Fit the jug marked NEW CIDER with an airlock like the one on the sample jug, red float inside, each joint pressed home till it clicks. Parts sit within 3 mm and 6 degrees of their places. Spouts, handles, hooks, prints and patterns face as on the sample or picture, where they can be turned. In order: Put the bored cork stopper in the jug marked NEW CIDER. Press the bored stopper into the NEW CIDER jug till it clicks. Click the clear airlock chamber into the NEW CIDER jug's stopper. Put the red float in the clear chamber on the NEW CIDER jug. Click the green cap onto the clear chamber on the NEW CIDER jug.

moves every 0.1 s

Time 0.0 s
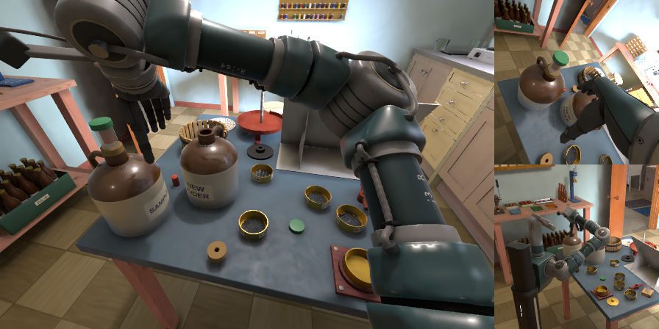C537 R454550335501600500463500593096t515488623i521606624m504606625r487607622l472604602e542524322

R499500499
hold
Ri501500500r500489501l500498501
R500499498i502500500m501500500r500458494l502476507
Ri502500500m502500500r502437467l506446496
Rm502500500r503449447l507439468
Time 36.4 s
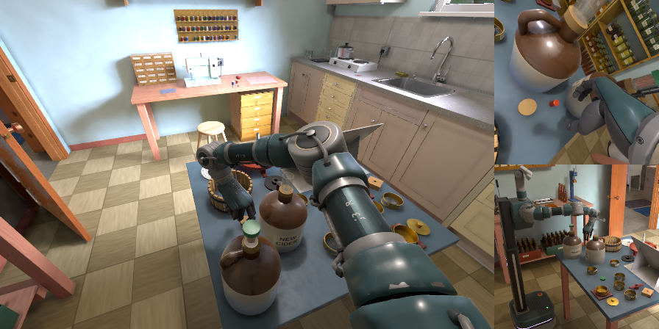C537 R495636357492599490580501440049t515514624i524579625m506579625r490541565l478539559e535553329

R513541495498516500500
R511535496499512500500
R509528497500507500500
R506520497500503500500
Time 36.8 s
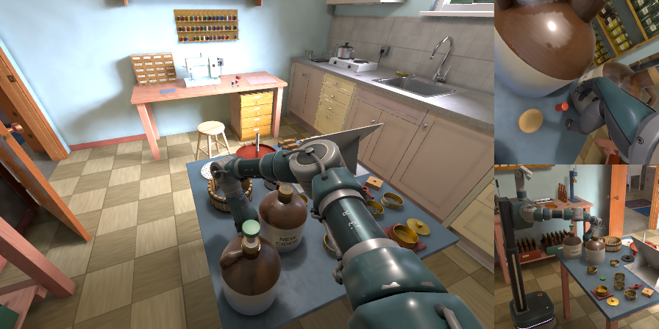C537 R500650356490599490570500429049t515514624i524579625m506579625r490541565l478539559e537562329

R504512498
R502505498
hold
hold
hold
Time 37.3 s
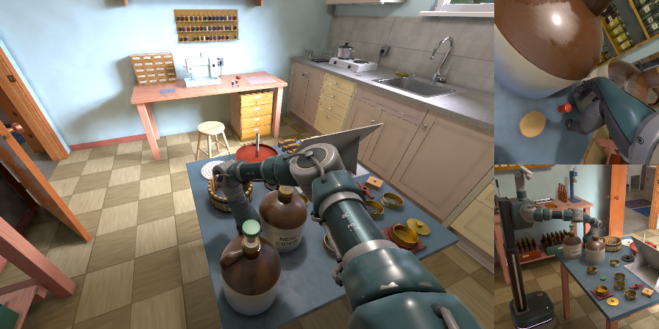C537 R501652355490599490570500429049t515514624i524579625m506579625r490541565l478539559e537565329

R501505498t500505500i500495500m500496500
R502510496
R502514496t500505500i500495500m500496500
R501514497t500504500i500496500m500496500
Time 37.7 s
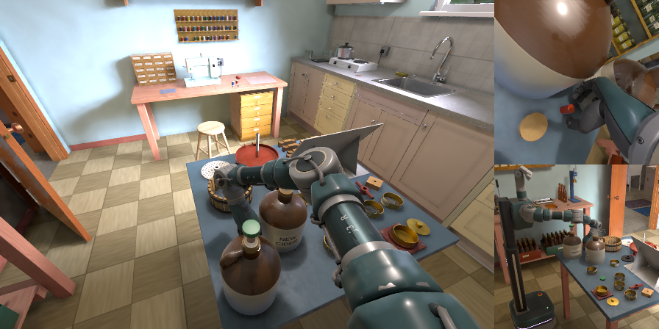C537 R501657355490599490570500429040t515519624i524574625m506574625r490541565l478539559e537567328

R501512498t500503500i500496500m500496500
R500510498t500503500i500496500m500496500
R500506498t500503500i500496500m500496500
R499503498t500503500i500496500m500496500
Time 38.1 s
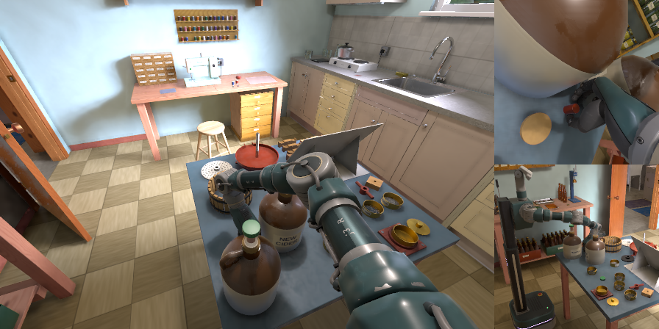C537 R502661354490599490570500429031t515523624i524569625m506569625r490541565l478539559e536569328

Rt500504500i500496500m500496500
R500500499t500504500i500496500m500496500
Rt500504500i500496500m500496500
Rt500504500i500496500m500496500
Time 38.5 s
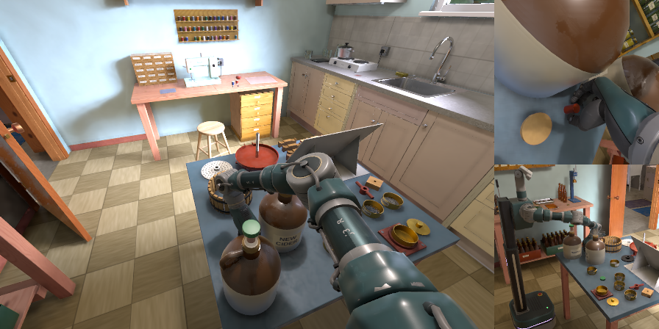C537 R502661354490599490570500429022t515527624i524564625m506564625r490541565l478539559e536570328

Rt500504500i500496500m500496500
Rt500504500i500496500m500496500
Rt499504500i500496500m500496500
Rt499499500i500496500m500501500
